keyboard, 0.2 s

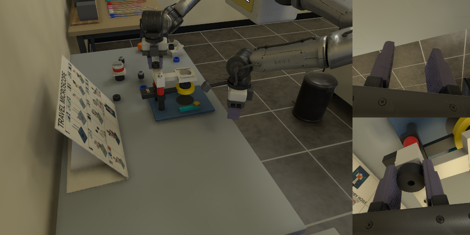R -87 503 949, 0 100 0, 100 0 3, 31. L 187 535 683, 0 100 0, 19 0 98, 44. Base. Camera 694, 0 64 77, 100 1 0

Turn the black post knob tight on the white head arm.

R> z10
